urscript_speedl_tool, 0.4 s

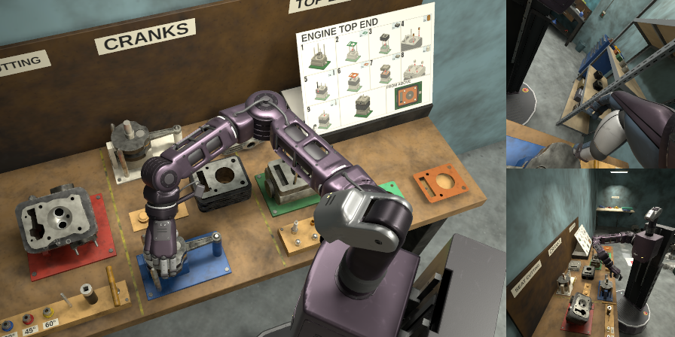R -138 1019 443, -5 100 -6, 7 -5 -100, 50, tips 13 8 104, 20 71 105, 5 70 105, -8 34 56, -18 33 50. Base. Camera 1210, 3 83 56, 100 -4 0

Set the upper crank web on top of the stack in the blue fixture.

speedl(in_tool([0.024, 0.076, -0.007, 0.00, 0.00, 0.00]), a=5)
rq_move(99)
set_thumb([0.000, 0.000, 0.000])
set_index([0.000, 0.000, 0.000])
set_middle([0.000, 0.000, 0.000])
set_ring([0.000, 0.000, 0.000])
set_little([0.000, 0.000, 0.000])
set_base([0.000, 0.000, 0.000])
